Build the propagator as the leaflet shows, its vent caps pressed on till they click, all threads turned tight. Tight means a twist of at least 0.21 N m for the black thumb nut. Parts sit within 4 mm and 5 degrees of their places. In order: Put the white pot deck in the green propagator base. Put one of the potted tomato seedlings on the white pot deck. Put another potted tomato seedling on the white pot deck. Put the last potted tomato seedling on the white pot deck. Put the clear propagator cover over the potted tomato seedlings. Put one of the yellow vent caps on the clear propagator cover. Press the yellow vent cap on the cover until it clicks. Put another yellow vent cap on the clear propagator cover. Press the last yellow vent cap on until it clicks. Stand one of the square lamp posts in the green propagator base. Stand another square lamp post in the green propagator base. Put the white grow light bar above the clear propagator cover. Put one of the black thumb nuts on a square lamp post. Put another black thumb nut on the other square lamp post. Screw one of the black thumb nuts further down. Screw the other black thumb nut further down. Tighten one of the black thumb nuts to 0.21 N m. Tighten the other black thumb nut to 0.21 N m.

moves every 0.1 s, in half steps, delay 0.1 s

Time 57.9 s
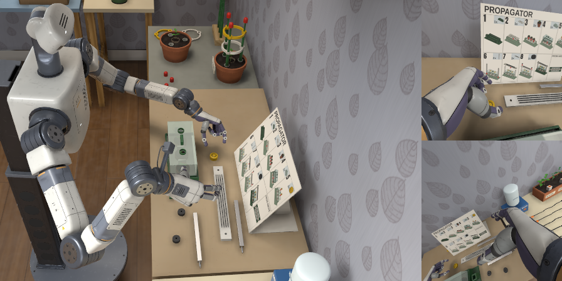C545 R513762471530557576585519452096t515488623i524605624m506606625r490540566l479539560e432799434 L531858600513574434402501482043t515493624i515413625m507457574r490460566l479461559e425822661

L503572507501534502500
L502554504500522500500
L501530502500512500500
hold
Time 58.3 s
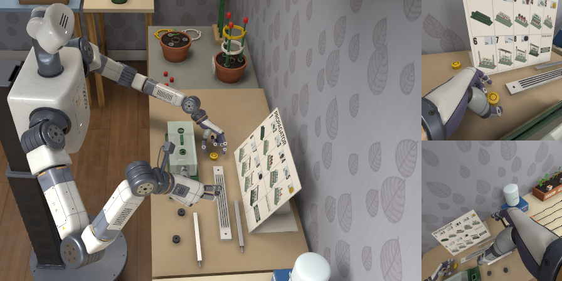C545 R514762471530557576585519452096t515488623i524605624m506606625r490540566l479539560e432799434 L531869601501574433400501500043t515493624i515413625m507457574r490460566l479461559e430820661

hold
hold
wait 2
L499502498
hold
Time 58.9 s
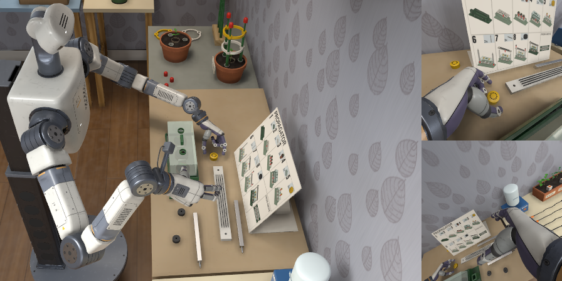C545 R513762471530557576585519452096t515488623i524605624m506606625r490540566l479539560e432799434 L531869601500575433400500500043t515493624i515413625m507457574r490460566l479461559e430820660

hold
hold
L501516502t500488500i500511500
L499528503
L498526501t500489500i500511500
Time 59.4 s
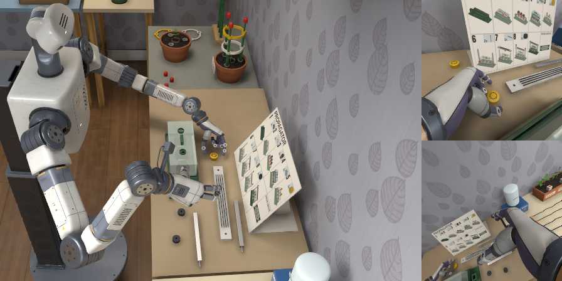C545 R513762471530557576585519452096t515488623i524605624m506606625r490540566l479539560e432799434 L531871601500575433400500500034t515487624i514419626m507457574r490460566l479461559e430821659

L500514500t500491500i500513500
Lt500492500i500508500
L500502500t500492500i500507500
Lt501500500i501504499
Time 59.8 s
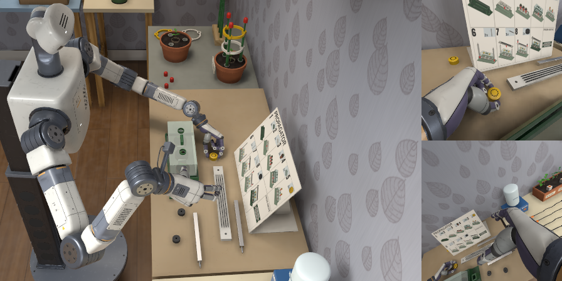C545 R513762471530557576585519452096t515488623i524605624m506606625r490540566l479539560e432799434 L531874601500575433400500500019t515477625i514430626m507457574r490460566l479461559e430821658

Lt501495498i502511497m500500498r500500498l500500498
Lt501489496i502516495m500500497r500500497
Lt501486496m500500497l501500497
Lt501484496i502514496m500500497r500500497
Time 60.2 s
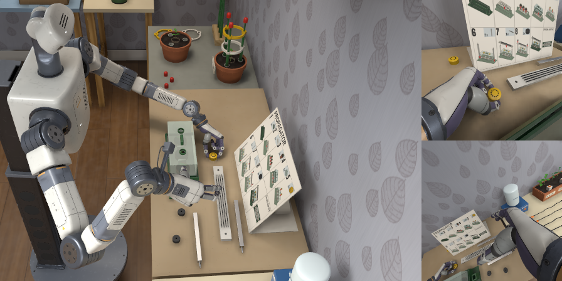C545 R513762471530557576585519452096t515488623i524605624m506606625r490540566l479539560e432799434 L531874601500575433400500500018t515478624i515434625m507457571r490460564l479460558e430821658

L500498500t501484497m500500497r500500497l501500498
L500492500m500500497l500500498
L501474502m500500497r500500497l500500498
L501450502
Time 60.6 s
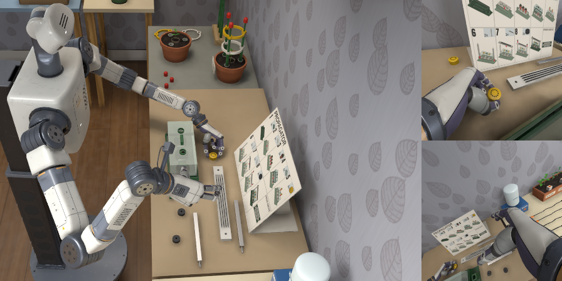C545 R513762471530557577585519452096t515488623i524605624m506606625r490540566l479539560e432799434 L531873601500575433400500500017t515477624i515433625m507457568r490460561l479460555e430821659

L503418501500504500500m500500497r500499497l500499498
L500396500500510500500
L500380500500516500500e520454537
L496376495500520500500m500499498r500499498l500499498e525452533
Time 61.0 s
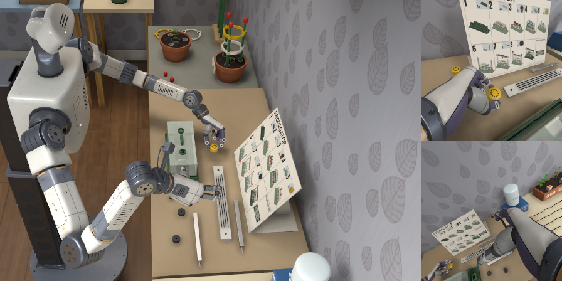C545 R513762471530557577585519452096t515488623i524605624m506606625r490540566l479539560e432799434 L531855601498575434400501504017t515477624i515433625m507457565r490459558l479459553e432814666

L480380481498522501500e520456528
L460392464498524501500
L433422444500524500500m500499499r500498499
L416452432500524500500
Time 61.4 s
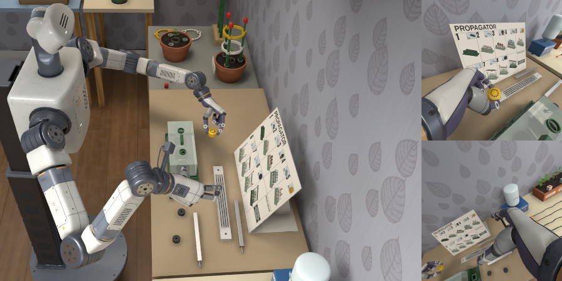C545 R514762471530557577585519452096t515488623i524605624m506606625r490540566l479539560e432799434 L525831596487575435402501520018t515477624i515433625m507456563r490459556l478459551e434806671

L408484424498522501500
L408502424498520501500
L422518435500518500500
L437526448500514500500
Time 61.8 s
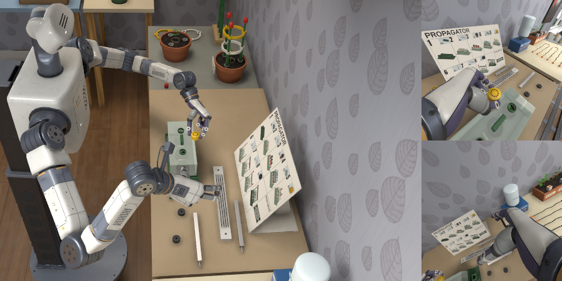C545 R513762471530557577585519452096t515488623i524605624m506606625r490540566l479539560e432799434 L506829581478575438406501535018t515477624i515433625m507455562r490457556l478459551e431808672

L462534467498510501500
L481534483498506501500
L493522495
hold
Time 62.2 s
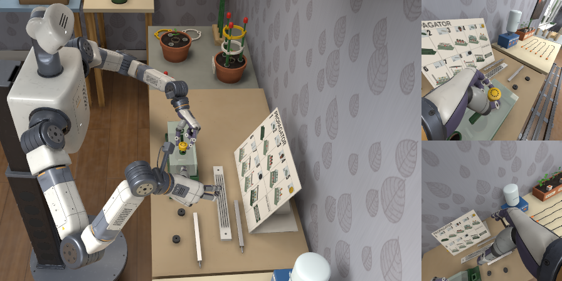C545 R513762471530557577585519452096t515488623i524605624m506606625r490540566l479539560e432799434 L499835575473574439409501540018t515477624i515433625m507455562r490457556l478459551e429811670

hold
L500500500
hold
L502502499
L505502496503500501500
L505504496
